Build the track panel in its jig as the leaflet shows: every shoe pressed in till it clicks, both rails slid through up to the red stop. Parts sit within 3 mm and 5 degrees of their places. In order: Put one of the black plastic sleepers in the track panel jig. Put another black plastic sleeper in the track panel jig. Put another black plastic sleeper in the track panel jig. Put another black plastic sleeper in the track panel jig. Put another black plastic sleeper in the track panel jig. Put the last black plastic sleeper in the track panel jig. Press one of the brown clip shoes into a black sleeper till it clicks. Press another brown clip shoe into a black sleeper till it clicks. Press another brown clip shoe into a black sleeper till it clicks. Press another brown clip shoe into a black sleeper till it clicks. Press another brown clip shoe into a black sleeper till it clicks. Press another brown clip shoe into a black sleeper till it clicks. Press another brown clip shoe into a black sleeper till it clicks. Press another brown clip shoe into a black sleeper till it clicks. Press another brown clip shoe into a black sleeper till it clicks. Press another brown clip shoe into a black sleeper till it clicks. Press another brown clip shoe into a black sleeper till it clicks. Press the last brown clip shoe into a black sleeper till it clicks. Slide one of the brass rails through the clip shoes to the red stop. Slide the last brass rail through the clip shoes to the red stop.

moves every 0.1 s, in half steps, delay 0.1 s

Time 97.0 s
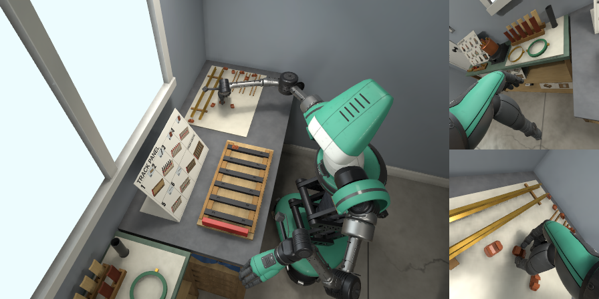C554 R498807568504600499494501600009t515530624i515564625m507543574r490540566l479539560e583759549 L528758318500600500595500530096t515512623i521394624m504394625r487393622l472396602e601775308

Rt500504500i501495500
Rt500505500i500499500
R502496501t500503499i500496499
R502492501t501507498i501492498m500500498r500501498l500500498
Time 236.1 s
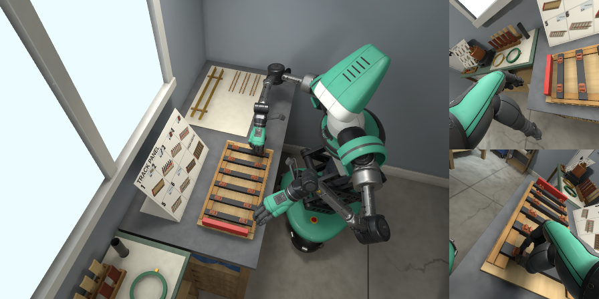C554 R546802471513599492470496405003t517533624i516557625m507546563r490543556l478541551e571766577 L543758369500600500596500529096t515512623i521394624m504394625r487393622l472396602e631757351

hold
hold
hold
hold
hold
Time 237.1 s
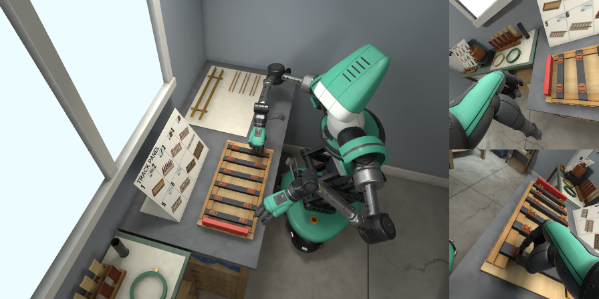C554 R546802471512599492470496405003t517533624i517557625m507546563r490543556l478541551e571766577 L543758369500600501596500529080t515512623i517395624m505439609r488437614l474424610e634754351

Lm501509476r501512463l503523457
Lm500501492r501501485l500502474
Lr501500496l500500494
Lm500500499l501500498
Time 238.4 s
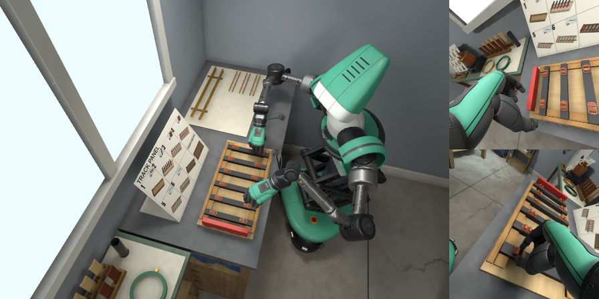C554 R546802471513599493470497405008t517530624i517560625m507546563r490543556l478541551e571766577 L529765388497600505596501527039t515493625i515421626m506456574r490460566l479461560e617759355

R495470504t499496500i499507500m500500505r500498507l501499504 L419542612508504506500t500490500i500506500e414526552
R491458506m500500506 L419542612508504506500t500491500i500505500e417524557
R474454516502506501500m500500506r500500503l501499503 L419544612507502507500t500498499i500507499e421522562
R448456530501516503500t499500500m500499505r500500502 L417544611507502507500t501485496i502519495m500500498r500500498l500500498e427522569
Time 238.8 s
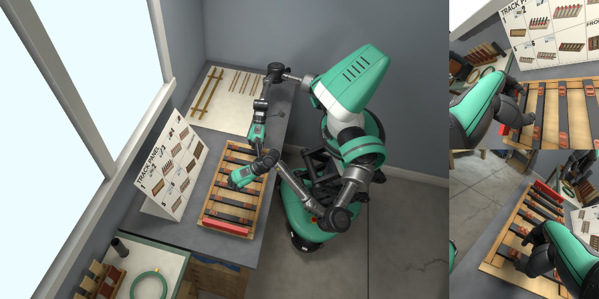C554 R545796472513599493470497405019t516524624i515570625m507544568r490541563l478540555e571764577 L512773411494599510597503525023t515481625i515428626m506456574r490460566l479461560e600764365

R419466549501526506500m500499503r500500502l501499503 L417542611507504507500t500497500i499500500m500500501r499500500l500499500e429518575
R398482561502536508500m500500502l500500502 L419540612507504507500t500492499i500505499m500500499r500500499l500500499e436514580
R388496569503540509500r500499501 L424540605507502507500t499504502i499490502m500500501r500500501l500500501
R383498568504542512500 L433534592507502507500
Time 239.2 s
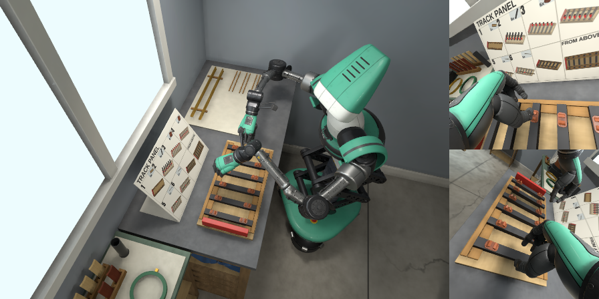C554 R530790480508599492455497411018t515524624i515570625m507543573r490541565l479539559e572761580 L496781434491598515597506523012t515473624i515436624m506457574r490460565l479461559e585767380

R382500570505542511500r500500501e504488505 L448528569507502505500
R383500568505542511500 L464518546
R383498568506542509500 L479508524502500504500
R385500567508542510500
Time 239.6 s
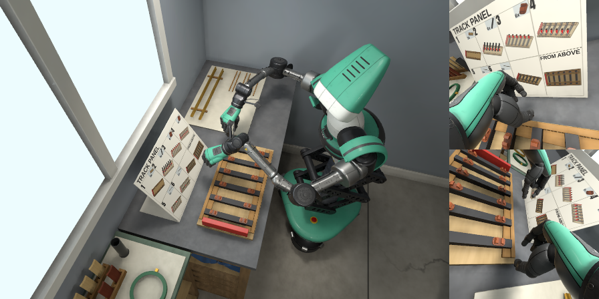C554 R506789494500600494432495427018t515524624i515570625m507544574r490540566l479539559e573759581 L485787449489598519597507521017t515476625i515430625m506457574r490460566l479461560e578768393

R382500567508542510500
R383502565509542508500
R382500567509544508500e469486457
R380500566509544508500e466484448 L500500500
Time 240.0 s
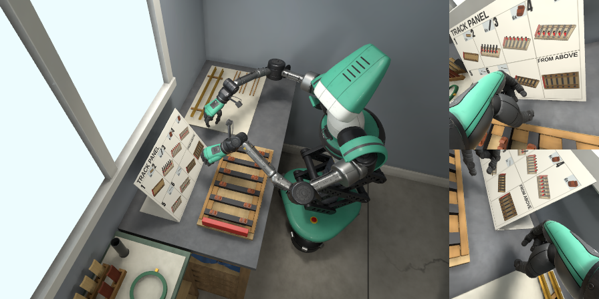C554 R483789508494600500414494449018t515524624i515570625m507544574r490540566l479539559e569758576 L484787450487597519597508522017t515476625i515430625m506457574r490460566l479461560e577769394

R391506561509538508500e465488442
R407518551508532506500e468496440
R431524538507522505500
R458526522
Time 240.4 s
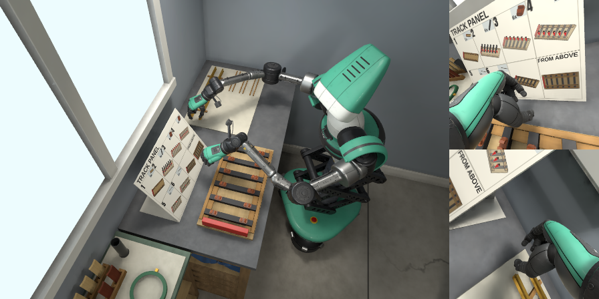C554 R461791521491599507404494474018t515524624i515570625m507544574r490540566l479539559e562756565 L484788450487597519597508522017t515476625i515430625m506457574r490460566l479461560e577769394

R480522511502504504500
R492512504
hold
hold
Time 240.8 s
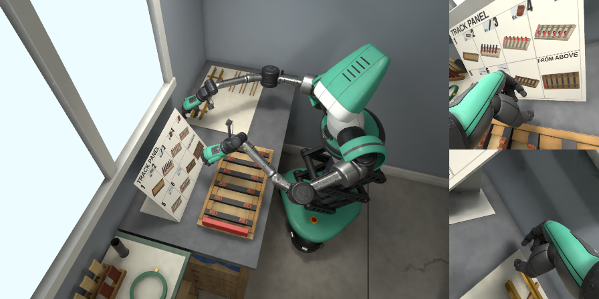C554 R455795525490599509403492479018t515524624i515570625m507544574r490540566l479539559e560757560 L484788450487597519597508522017t515476625i515430625m506457574r490460566l479461560e577769394

hold
R501500498 B500499497
B501497487
B503494472
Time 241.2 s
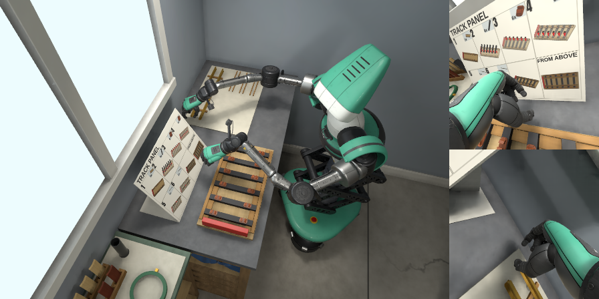C554 R455795526490599510403492479018t515524624i515570625m507544574r490540566l479539559e560757561 L483788451487597520597508521017t515476625i515430625m506457574r490460566l479461560e577769395

B504491456
B505489443
B505487433
B506485426
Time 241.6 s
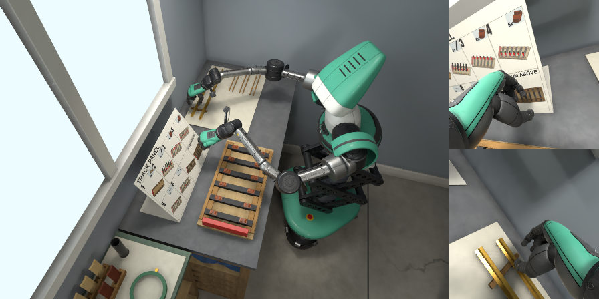C554 R460795555491599511401492492018t515524624i515570625m507544574r490540566l479539559e568757574 L479788478490597521599508508017t515476625i515430625m506457574r490460566l479461560e566769407

B506484422
B506484421
B506484425
B506486431
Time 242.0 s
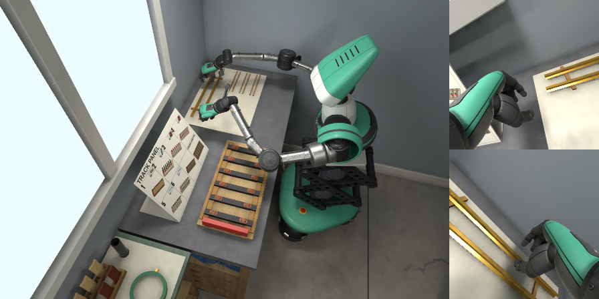C554 R478795602494599512401492514018t515524624i515570625m507544574r490540566l479539559e587757597 L479788523495597522599508487017t515476625i515430625m506457574r490460566l479461560e550769434

B505488441
B503491453
B502493469
B501497484
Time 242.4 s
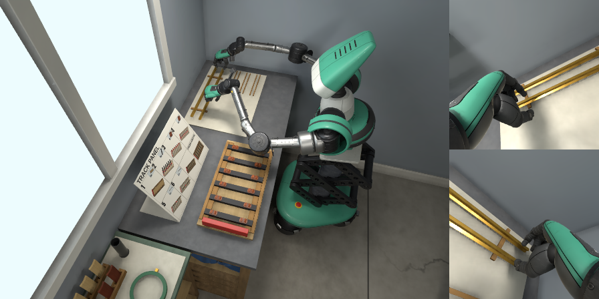C554 R496795633495599513404492528018t515524624i515570625m507544574r490540566l479539559e605757612 L486788554498597523596508472017t515476625i515430625m506457574r490460566l479461560e541769458

hold
hold
hold
hold
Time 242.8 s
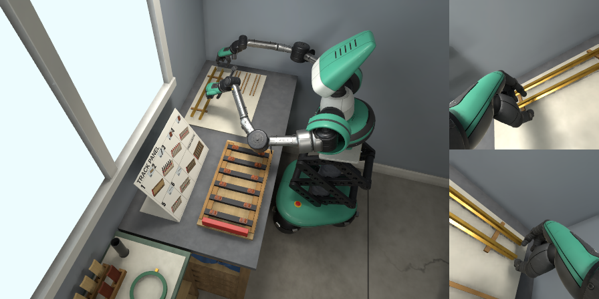C554 R499795635496599513405492530018t515524624i515570625m507544574r490540566l479539559e608757614 L486788556499597523595508470017t515476625i515430625m506457574r490460566l479461560e540769462

hold
hold
hold
L472508510
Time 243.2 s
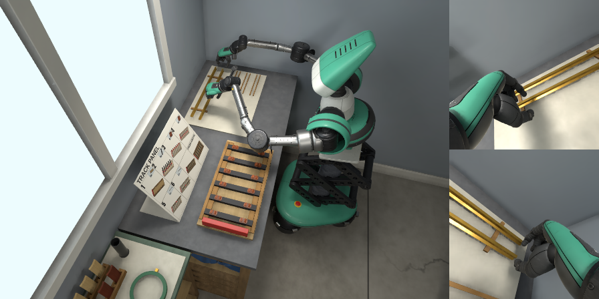C554 R499795635496599513405492530018t515524624i515570625m507544574r490540566l479539559e608757614 L487788557499597523595508470017t515476625i515430625m506457574r490460566l479461560e540769462

L443520519
L440538520500502500500
L457546514500502500500
L478534507
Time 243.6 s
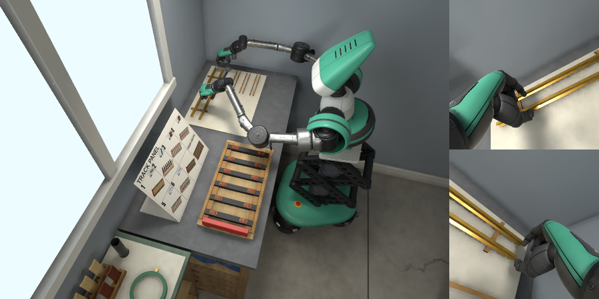C554 R499795635496599513405492530018t515524624i515570625m507544574r490540566l479539559e608757614 L477793560500597523595507469017t515476625i515430625m506457574r490460566l479461560e540768467

hold
L500500500
hold
hold
R499514502 L500514500
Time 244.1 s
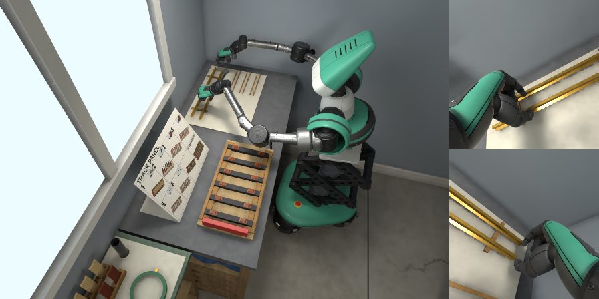C554 R499795635496599513405492530018t515524624i515570625m507544574r490540566l479539559e608757614 L475796560499597523595508469017t515476625i515430625m506457574r490460566l479461560e541769469

R499528504501498503500 L500526500502498501500
R498536506 L499536502501498503500
R497534508501498503500 L499532502501498503500
R497530505 L501530503
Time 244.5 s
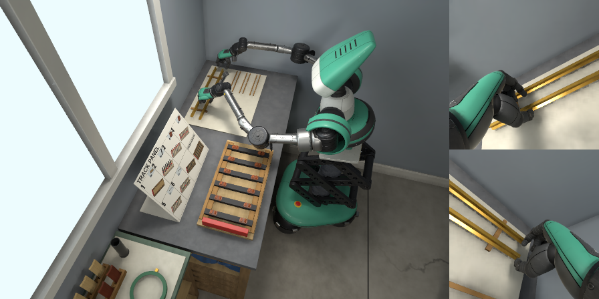C554 R498800636495599513405491529018t515524624i515570625m507544574r490540566l479539559e608759614 L475800560498597523595509470017t515476625i515430625m506457574r490460566l479461560e541771469

R499528504 L499526504
R501520503 L499518504
R501514503 L501512503
R500506500
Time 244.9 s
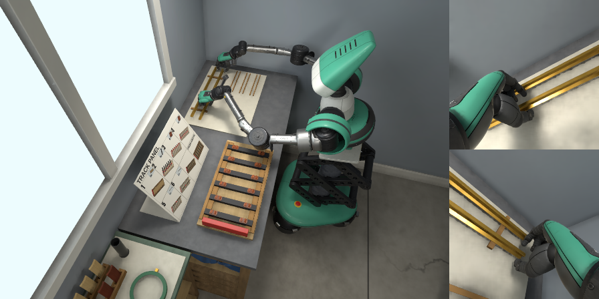C554 R498805637494599513405490529018t515524624i515570625m507544574r490540566l479539559e608761613 L475806561498597523595509470017t515476625i515430625m506457574r490460566l479461560e542774469

L502502501
hold
hold
hold
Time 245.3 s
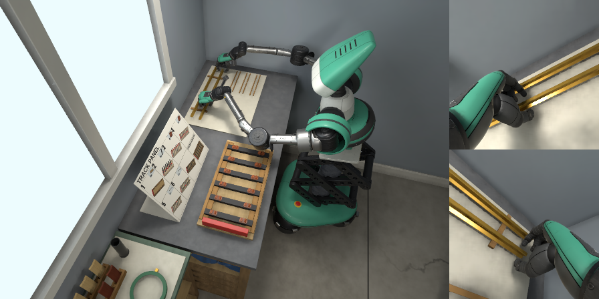C554 R498806637494599513405490529018t515524624i515570625m507544574r490540566l479539559e608762613 L475807562498597523595509471017t515476625i515430625m506457574r490460566l479461560e542774469

hold
hold
R502496501
L500496500
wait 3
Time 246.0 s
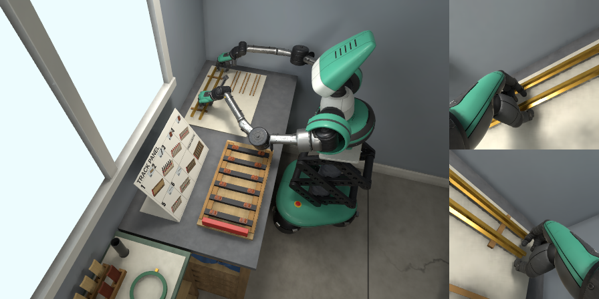C554 R498806637494599513405490529018t515524624i515570625m507544574r490540566l479539559e608762613 L475806562498597523595509471017t515476625i515430625m506457574r490460566l479461560e542774470

Rt500502500i499499500 Lt500495500i499502500
Rt500504500i499497500 Lt500493500i499504500
Rt500504500i500496500 Lt500493500i500504500
Rt500504500i500496500 Lt500494500i500505500
Rt500504500i500496500 Lt500495500i500505500
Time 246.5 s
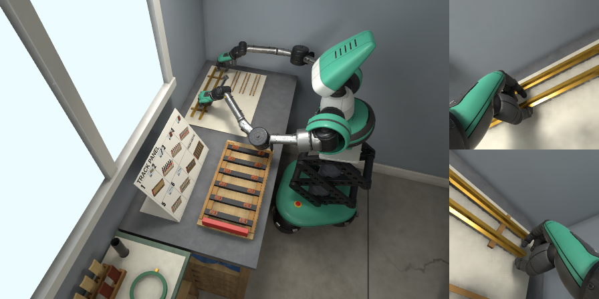C554 R498806637494599513405490529013t515527624i515567625m507544574r490540566l479539559e608762613 L475806562498597523595509471009t515469625i515433625m506457574r490460566l479461560e542774470

Ri500496500 Lt500495500i500505500
Rt500503500i501496500 Lt500494500i501505500
Rt500503500i501496500 Lt500494500i501505500
Rt500504500i501496500 Lt500499499i501505500
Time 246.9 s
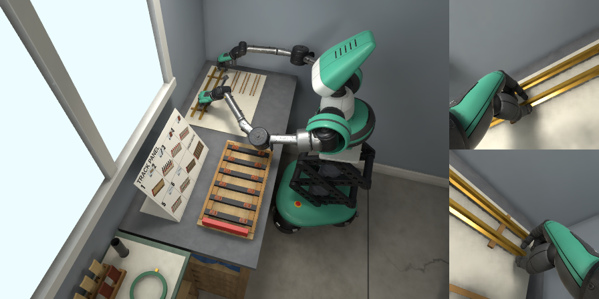C554 R498806637494599513405490529007t515531624i516562625m507544574r490540566l479539559e608762613 L475806562498597523595509470001t515464625i516439626m506457574r490460566l479461560e542774470

Ri500496500 Lt500500499i500505500
Rt500504500i500496500 Lt500496499i500501500
Rt500504500i500496500 Lt501490498i501506498m500500499r500500499l500500499
Rt500504500i501496500 Lt501485496i502511496m500500497r500500497l501500497
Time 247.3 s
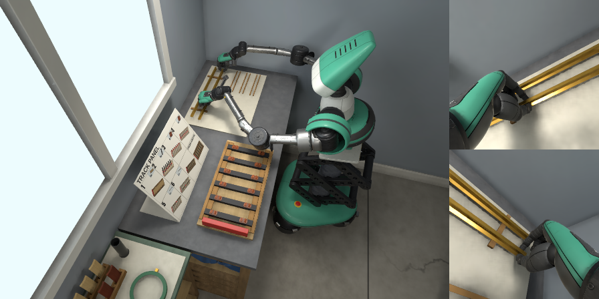C554 R498806637494599513405490529000t515536624i516558625m507544574r490540566l479539559e608762613 L475806562498597523595509471000t515462625i516442626m506457574r490460566l479461560e542774470

Rt499500500i500499500 Lt501484494i502515494
Rt500505498i501494498r500500499 Lt501485495m500500497r500500497l501499497
Rt501511496i502489496m500500497r500500497l501500497 Li503515494m500500497r500500497l501500497
Rt502514495i502487495 Lm500500497
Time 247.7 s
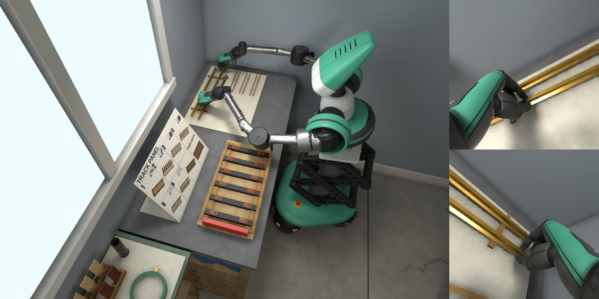C554 R498806637494599513405490529000t515536624i516556625m507544574r490540566l479539559e608762613 L475807562498597523595509471000t515459624i516443625m506456571r490460562l479460556e542774470

Rm500500497r500500497 Li502514495m500500497r500500497l500500498
R501494498t501513496i502487495m500500497r500500497l501500497 L503496499
R501490498m500500497r500500497 L503492499m500500497r500499497l500500498
R501486498m500500497r500500497 L501488498
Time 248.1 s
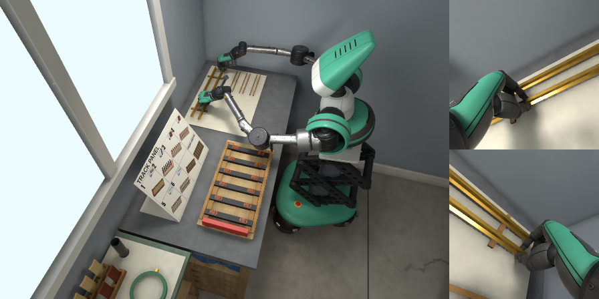C554 R498806637494599513405490529000t515538624i516555625m507544569r490540562l479539555e608762613 L475806562498597523595509471000t515459624i516443626m506456567r490460559l479460554e542774470

R501482498m500500497r500500497l500500498 L500482500m500500497l500499498
R503476499 L500476500
R503470499m500500497r500501497l500501498 L502468501m500499498r499499499e496482499
R500466500 L503462499
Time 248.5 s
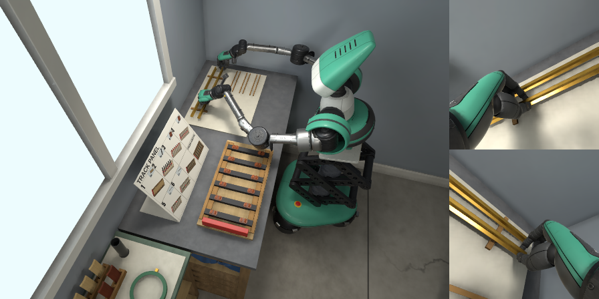C554 R498802637494599514405490529000t515538624i517555625m507544566r490540559l479539553e608761614 L475803562498597523595509471000t515459625i516443626m506456564r490459557l479460552e542773470

R500468500 L501464498r500499499l500499499
R501474498t502512496m500501498r499501499l500501499 L501474498
R503486499 L501484498
Lt502485495m500500499r499498499
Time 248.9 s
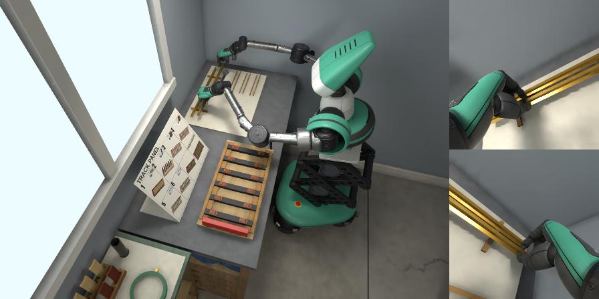C554 R498797637494599513405490529000t516538624i517555625m507545563r490541557l479541551e608759614 L475798561498597523595509471000t515459625i516443626m506455563r490458556l478459551e541770470

Rr500502499l500501500
hold
R501496498
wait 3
R501496498
hold
hold
B496501500
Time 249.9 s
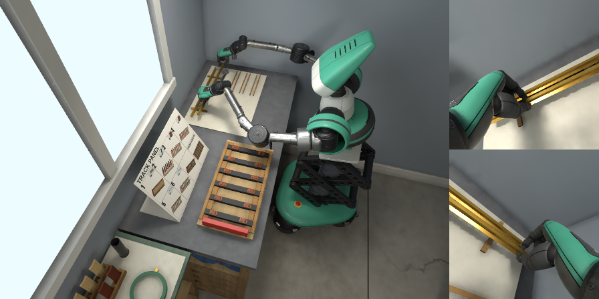C554 R498797637494599513405490529000t516538624i517555625m507545563r490543556l478542551e608758614 L475797561498597523595509471000t515459625i516443626m506455563r489457556l478459551e541770470

L502496501 B486505500
B472512500
B459517500
B449521500
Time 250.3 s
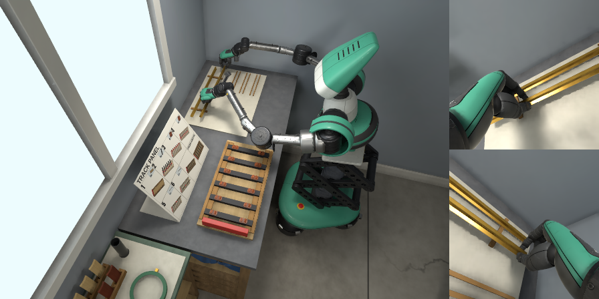C554 R503798633494599513405491529000t516538624i517555625m507545563r490543556l478542551e612758610 L480798557498597523595508470000t515459625i516443626m506455563r489457556l478459551e545770466

B445522500
B447522500
B455518501
B466514501
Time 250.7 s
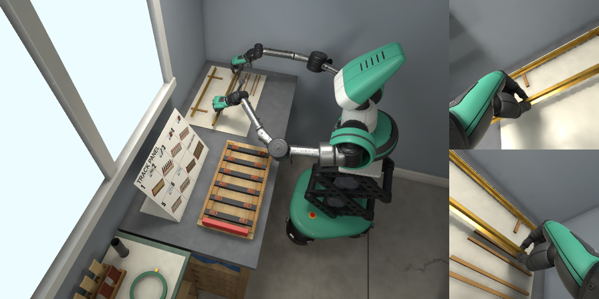C554 R520796615494599514405490529000t516538624i517555625m507545563r490543556l478542551e628758594 L497797540498597523595509471000t515459625i516443626m506455563r489457556l478459551e561769450

B480508500
L498502503500500500500
hold
hold
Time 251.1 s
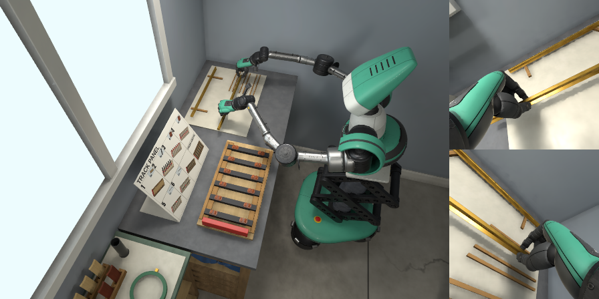C554 R526796610494599514405490529000t516538624i517555625m507545563r490543556l478542551e635758587 L503797534497597524595510471000t515459625i516443626m506455563r489457556l478459551e569770443

hold
hold
L503494499
hold
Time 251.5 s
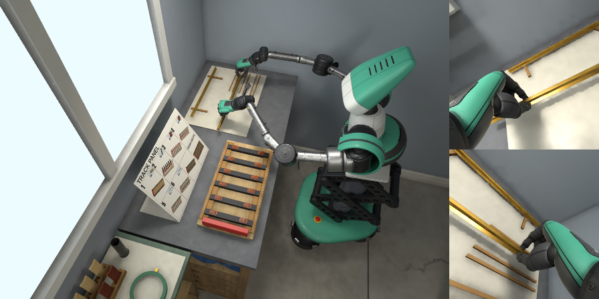C554 R525796610494599514405490529000t516538624i517555625m507545563r490543556l478542551e635758587 L503797534498597524595509471000t515459625i516443626m506455563r489457556l478459551e569770443

hold
hold
hold
R514496490 L514496490494500501500
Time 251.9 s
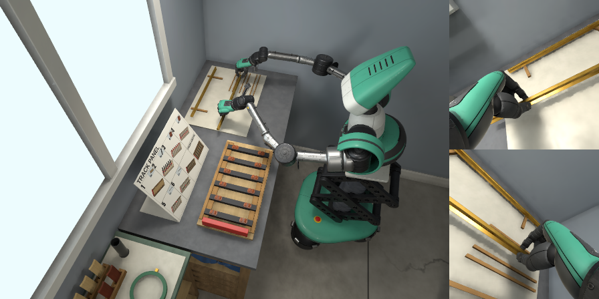C554 R525797610494599513405490529000t516538624i517555625m507545563r490543556l478542551e635758587 L502797535498597524595509471000t515459625i516443626m506455563r489457556l478459551e569770443

R526498479 L528496480488498504500
R544498464499500497500 L546496468479498505500
R555498455 L557494459472498505500
R560498451499498497500 L564494456469498506500
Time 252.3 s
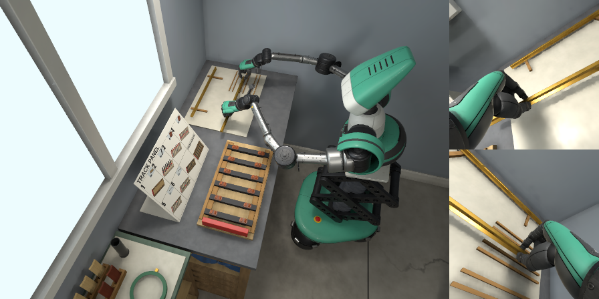C554 R531797605495599514405491529000t516538624i517555625m507545563r490543556l478542551e640759590 L508797530495599514595509471000t515459625i516443626m506455563r489457556l478459551e568770440

R561498450498498496500 L564496456469496506500
R558498450 L564498456468496505500e495490482
R557500452e543496519 L561498457468498505500e496486485
R546500461t503513496e536496515 L551496464475498505500
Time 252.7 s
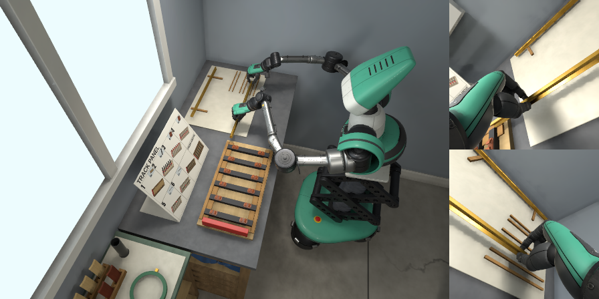C554 R543797595496599513404492528000t516538624i517555625m507545563r490543556l478542551e651760596 L521797520490599493595507471000t515459625i516443626m506455563r489457556l478459551e567770435

R534496472499498497500e519494508 L536496476483498503500t502484494i502513495
R517498485 L518498488490498500500
hold
R498498499498500499500
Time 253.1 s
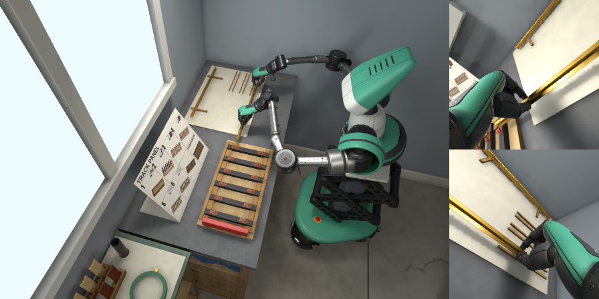C554 R549797591497599513404494527000t516538624i517555625m507545563r490543556l478542551e656759598 L527797515488598483596506471000t515459625i516443626m506455563r489457556l478459551e567769433

hold
R501496498
hold
R501500498 L503498499
R497512501497498501500 L506504499497498501500
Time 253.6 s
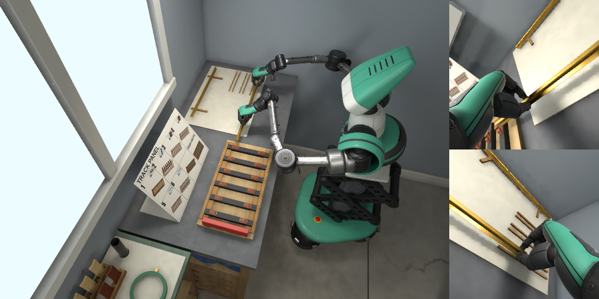C554 R549797591497599512404494527000t516538624i517555625m507545563r490543556l478542551e656759598 L527797515489598482596506471000t515459625i516443626m506455563r489457556l478459551e567768434

R492522502496496502500 L506510499496496502500
R492518497 L502510497
R495506489 L497506491500500500500
R498498482503500499500 L494504484
